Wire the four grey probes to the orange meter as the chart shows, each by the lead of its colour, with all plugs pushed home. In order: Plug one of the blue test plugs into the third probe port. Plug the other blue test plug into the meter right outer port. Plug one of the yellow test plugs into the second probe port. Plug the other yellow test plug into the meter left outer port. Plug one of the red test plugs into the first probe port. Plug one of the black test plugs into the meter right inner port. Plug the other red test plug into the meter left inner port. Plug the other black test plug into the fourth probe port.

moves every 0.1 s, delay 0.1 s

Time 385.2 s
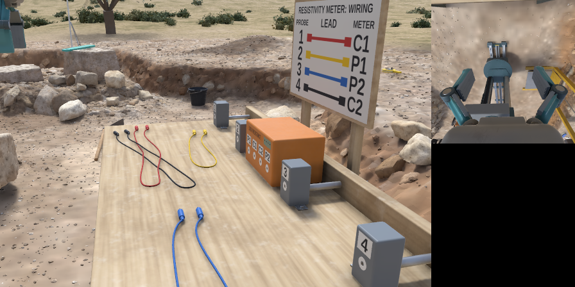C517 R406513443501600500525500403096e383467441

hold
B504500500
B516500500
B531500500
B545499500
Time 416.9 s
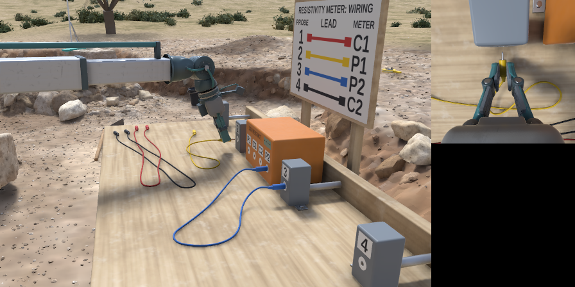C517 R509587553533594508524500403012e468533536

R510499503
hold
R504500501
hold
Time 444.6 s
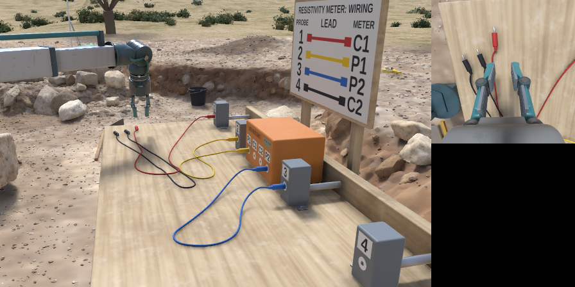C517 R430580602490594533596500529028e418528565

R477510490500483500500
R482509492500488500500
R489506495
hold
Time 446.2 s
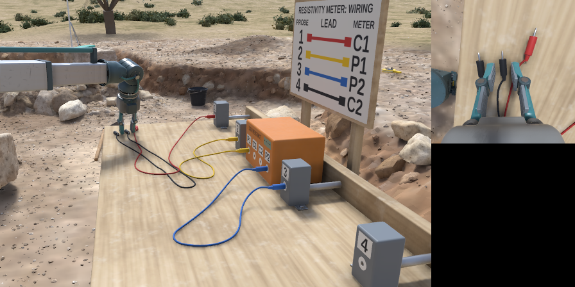C517 R420595602484594530588499548028e412540566

hold
hold
hold
hold
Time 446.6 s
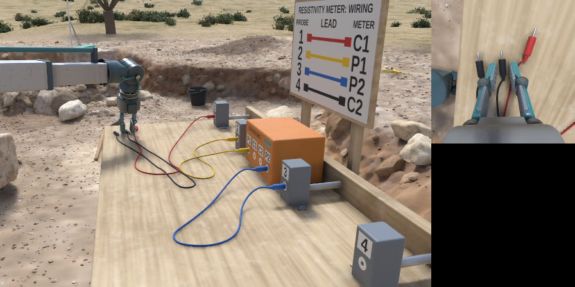C517 R420595602484594530588500548013e413540567

R499502499
hold
hold
R502492496500501500500
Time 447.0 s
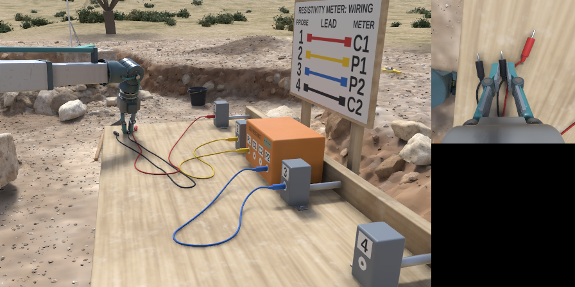C517 R420595602484594530588500548012e413540567

R505481491500503500500
R514469482500510500500
R522464472500516500500
R531468463500521500500
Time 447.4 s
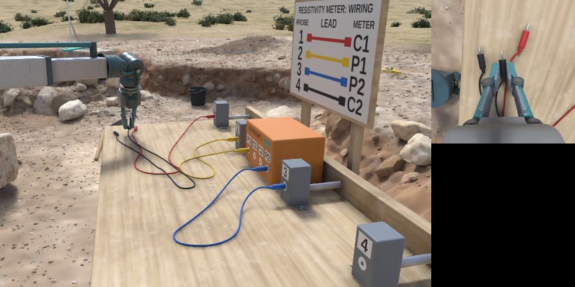C517 R424586597486594531592500540012e414532561

R536477457500523500500
R538487454500523500500
R539494452500523500500
R540498451500523500500
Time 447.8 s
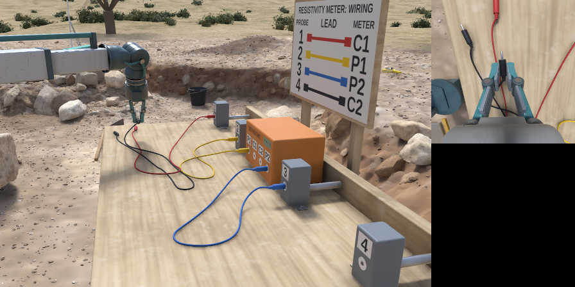C517 R437580581495594534599500513012e421527546

R541500451500523500500
R541501452500523500500
R540501452499523500500
R540501451499523499500
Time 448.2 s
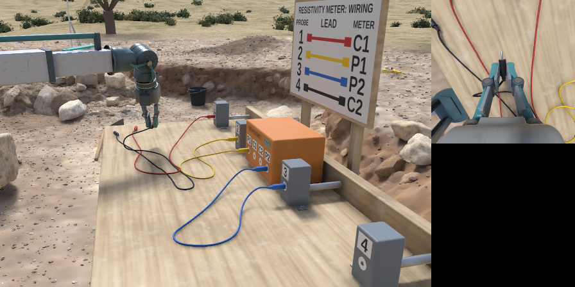C517 R450580567503594534599501488012e427527534

R540501450499523499500
R540501451500523500500
R540501451500523500500
R540500451500523500500
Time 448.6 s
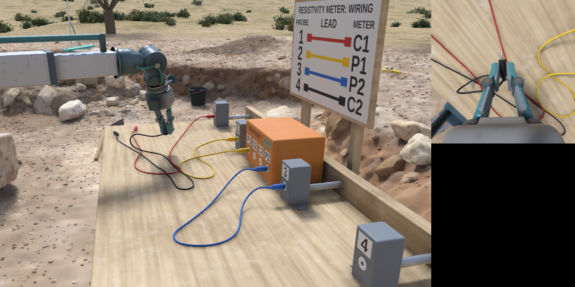C517 R466580547514594531591501458012e436527517

R540500451500523500500
R540500451499523499500
R540501451499523499500
R539501451499523500500
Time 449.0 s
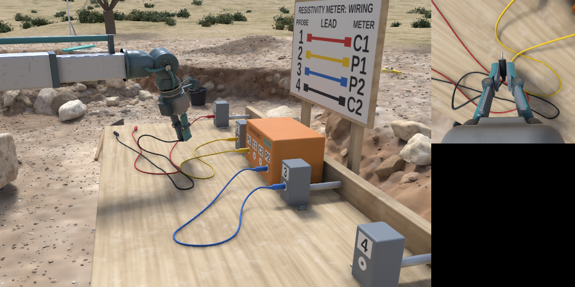C517 R481580530522594526576500435012e445527506

R539501450500523500500
R540501451500523500500
R541502452500523500500
R543504454500523500500
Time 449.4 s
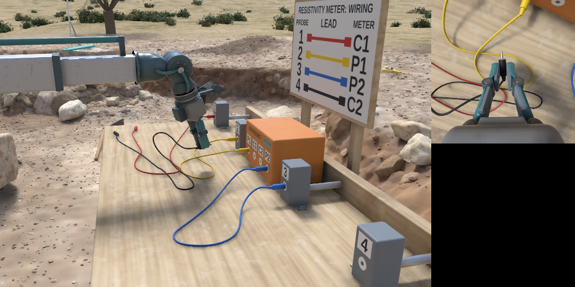C517 R495581513528594519555501416012e455528494

R544506457499523500500
R545509466499521499500
R543511475499519499500
R534512487500513499500
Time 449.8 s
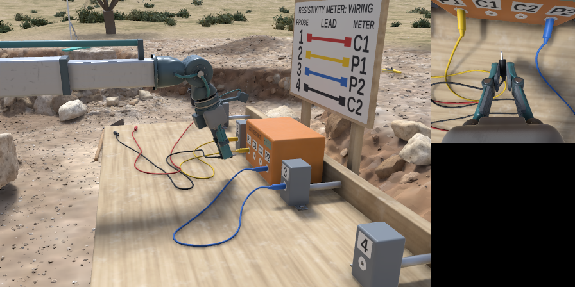C517 R511584501532594511531500405012e468530488

R524510495500508500500
R512506500500504500500
hold
R501500501
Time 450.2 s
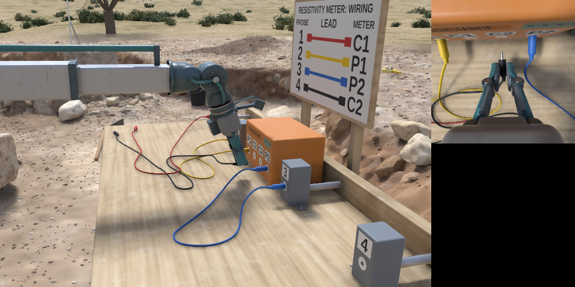C517 R517586500533594508524500403012e474532488

hold
hold
R507500502
R513500503
R517500504
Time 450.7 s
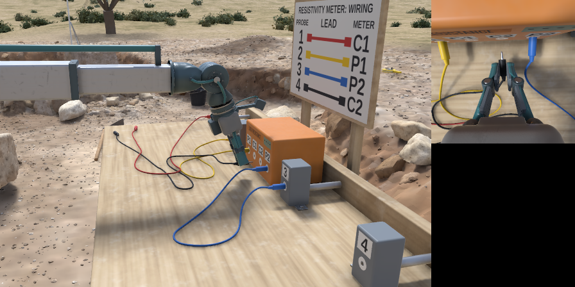C517 R519586500533594508524500403012e476532489

R515500503
R512500503
R510500502
R507500502
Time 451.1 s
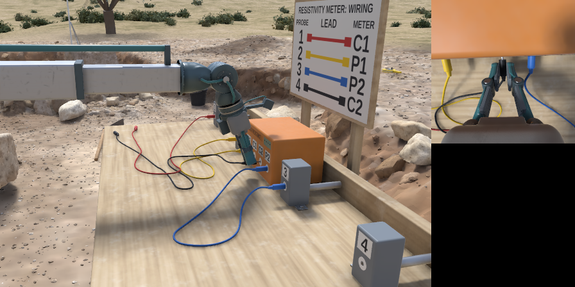C517 R523586501533594508524500403012e480532490

hold
hold
hold
hold
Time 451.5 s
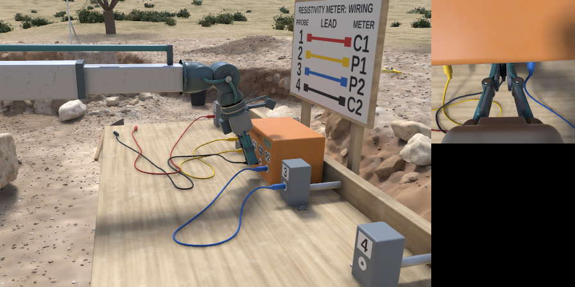C517 R524586501533594508523500403012e481532490

R506501502
R510501503501500498500
R513501503501500497500
R514501503
R514501503
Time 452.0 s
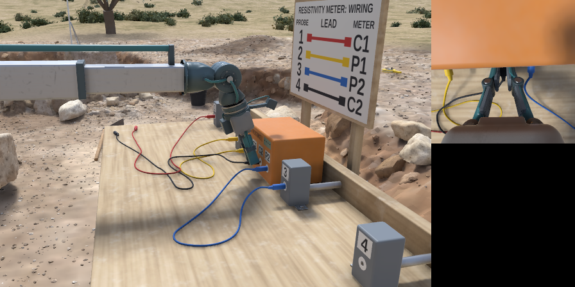C517 R525586501533594508523500403012e482533490

hold
hold
hold
R504500501500500498500
R500500500500500499500
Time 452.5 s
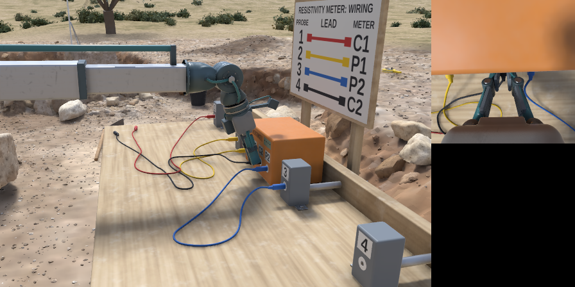C517 R526586502533594508523500403012e483533491

R499500500
hold
hold
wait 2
R498499500
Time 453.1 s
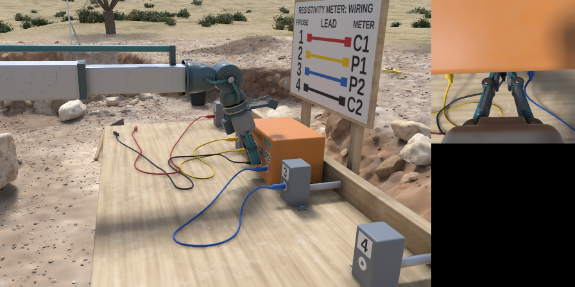C517 R526586502534594508523500403012e482533491

hold
hold
R498499499500500501516
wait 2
R499500500
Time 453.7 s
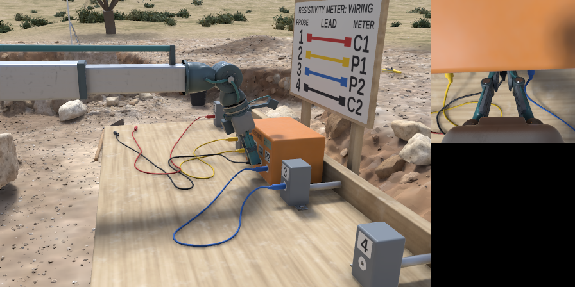C517 R525586501533594508523500403023e482532490

hold
hold
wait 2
R492491501
R483483503500498500500
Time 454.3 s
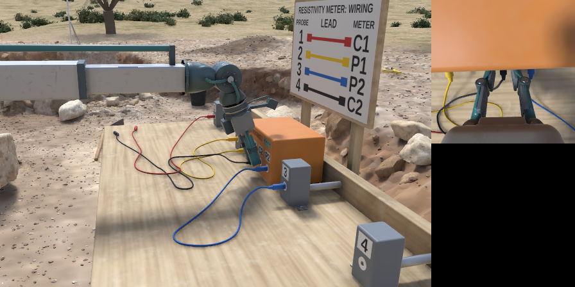C517 R525586502533594508523500403028e482532490

R470477514500493500500
R461479527500487500500
R456485540500482500500
R455491548500479500500
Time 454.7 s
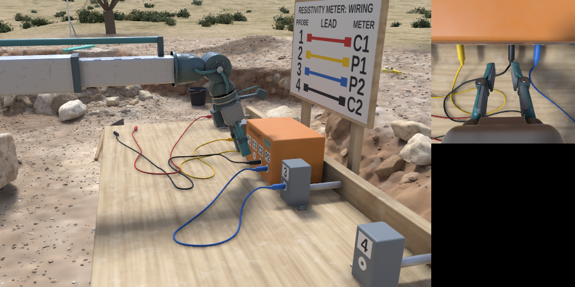C517 R515579507532594511533500406028e471526495

R456496552500478500500
R456499554500478500500
R457500554500479500500
R457500554500479500500
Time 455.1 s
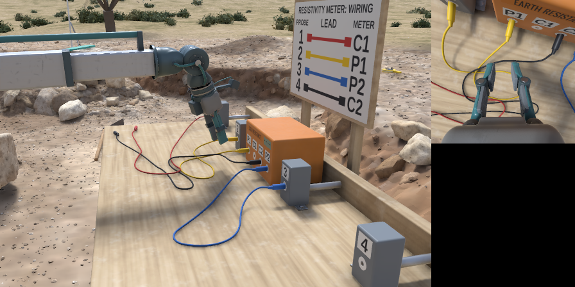C517 R499577525528594519556500417028e458525507

R457500555500479500500
R456500555501478500500
R456500554501478500500
R457500554501478501500
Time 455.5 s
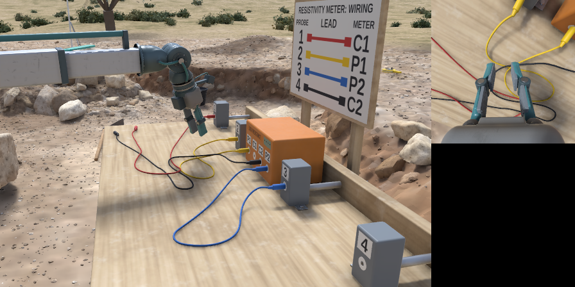C517 R483577544523594526575500434028e446525520

R457500554500479501500
R457500554500479501500
R456500554500478500500
R456500554500478500500
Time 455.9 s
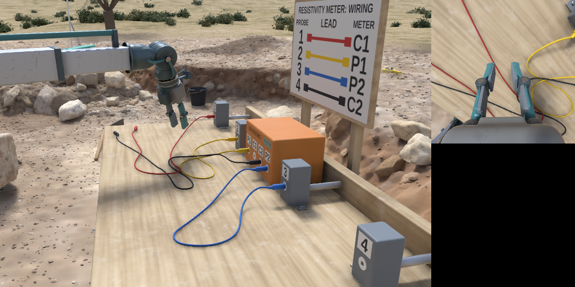C517 R468577563515594530590500456028e437525534

R456500554500478500500
R456500554500479500500
R457501554501479500500
R457502554501479501500
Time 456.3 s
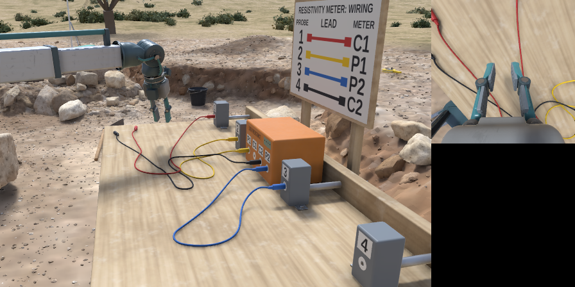C517 R452577582507594533598499481028e427525549

R457504553501478501500
R457507552500479500500
R460511548500480500500
R465514541500483500500
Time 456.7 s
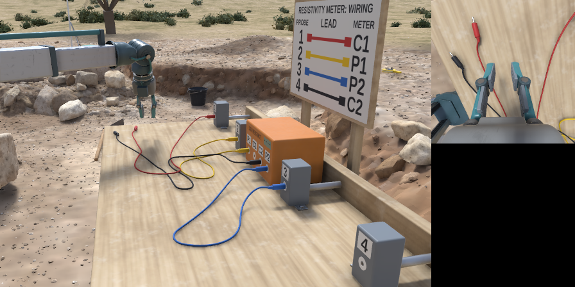C517 R436579600498594534600500507028e419527565

R474513530500487501500
R482511520500492501500
R490507510
R496503504501499500500
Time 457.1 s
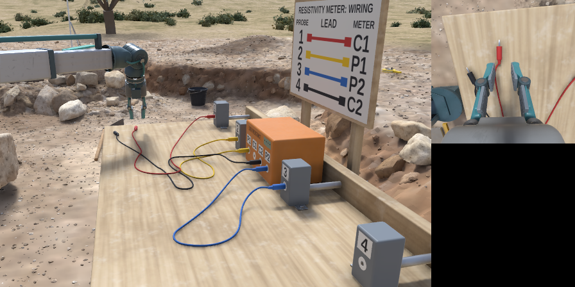C517 R427584610492594533598500522028e415530573

hold
hold
hold
hold
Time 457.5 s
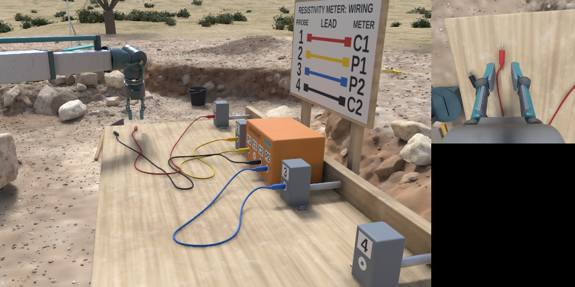C517 R427584611492594534598500522028e415530573

hold
hold
R501500500
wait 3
R498509503500502500500
R496518505500504500500
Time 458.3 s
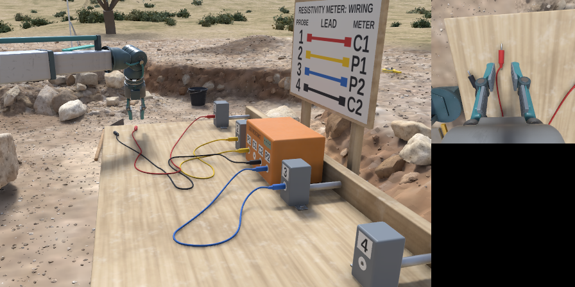C517 R427584611493594534598500521028e415531573

R495524507500505500500
R495524508500505500500
R497520507
R498516505
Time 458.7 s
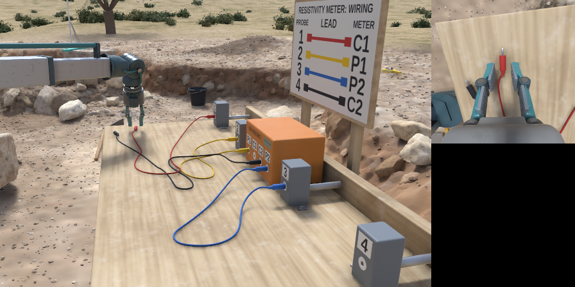C517 R425593613494594534599500516028e412538575

R500509503
R500505501
hold
R500501500500500500472
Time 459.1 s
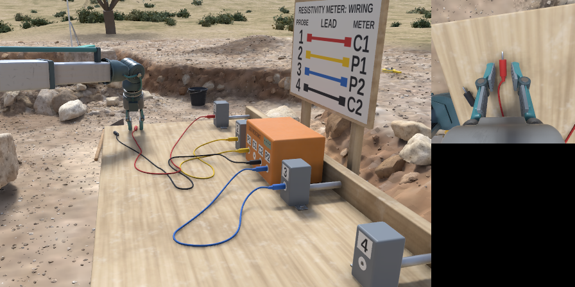C517 R425595614494594534599500516028e412540576

hold
hold
hold
hold
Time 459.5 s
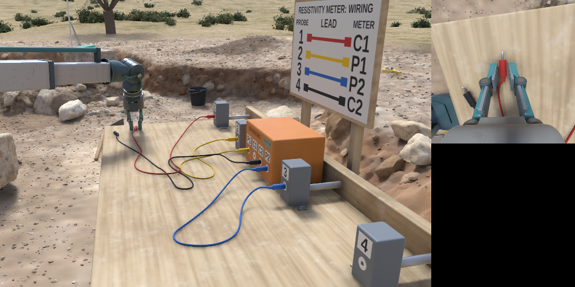C517 R425595614495594534599500516012e412540576

hold
hold
hold
R502490497500501500500
R506479492500503500500
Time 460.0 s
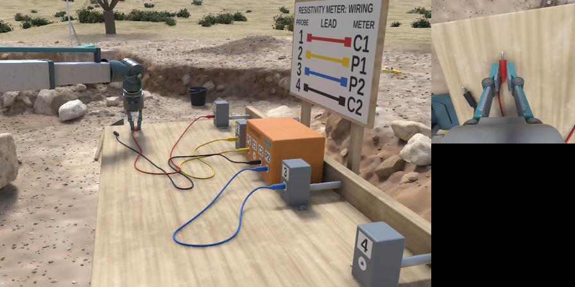C517 R425595614495594534599500516012e412540576

R514467481500508500500
R522464471500514500500
R529468460500518500500
R534477453500520500500
